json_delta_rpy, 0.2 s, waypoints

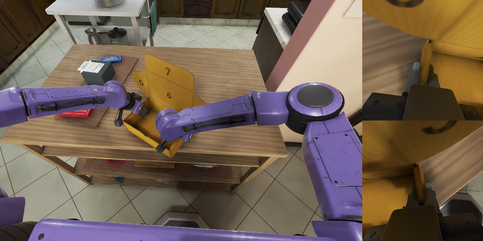R 466 6 864, 40 -23 -89, -51 -86 -1, 13. L 580 205 857, 39 -24 -89, -51 -86 1, 15. Base. Head 3 55. Camera 119 5 1453, 57 3 -82, 6 -100 0

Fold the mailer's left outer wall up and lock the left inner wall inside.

{"right": {"position": {"x": -1.6, "y": -3.0, "z": -7.1}, "rotation": {"roll": -0.1, "pitch": 0.6, "yaw": 0.3}, "grip": 0.00}, "left": {"position": {"x": 3.9, "y": 1.2, "z": -4.2}, "rotation": {"roll": 0.5, "pitch": -0.5, "yaw": 0.5}, "grip": 0.20}}
